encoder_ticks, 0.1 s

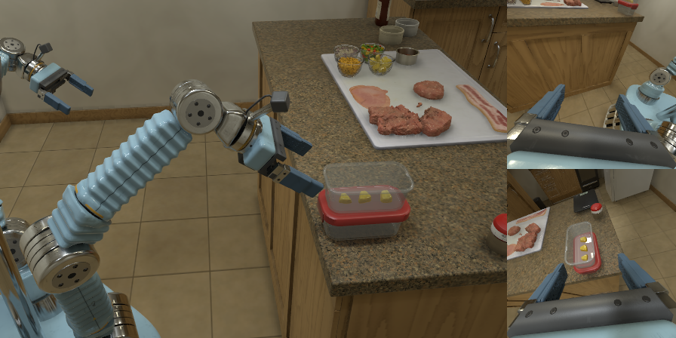R joints 25 -21 13 69 148 -73 22, 334 -505 1101, 61 -53 -59, -71 -69 -12, 94. L joints -21 -10 -40 87 36 94 87, 389 303 948, 30 -82 -49, -95 -30 -8, 94. Torso joints 254. Camera -238 -854 1566, 63 52 -58, 63 -77 0
2336,1815,2191,2831,3731,1221,2300,94,1814,1930,1596,3038,2452,3114,3037,94,254

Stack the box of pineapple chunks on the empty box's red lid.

2312,1803,2187,2840,3717,1207,2310,94,1814,1930,1597,3036,2452,3114,3039,94,253
